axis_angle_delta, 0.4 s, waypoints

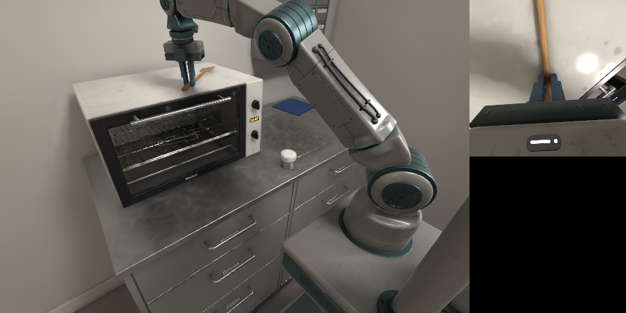R 655 182 1233, 6 -6 -100, -72 -70 0, 11. Camera -58 503 1444, 69 -48 -55, -58 -81 -2

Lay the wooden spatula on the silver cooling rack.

position: -2.4 -0.9 4.4; rotation: -0.27 0.93 -0.24 0.1; gripper: 0.0
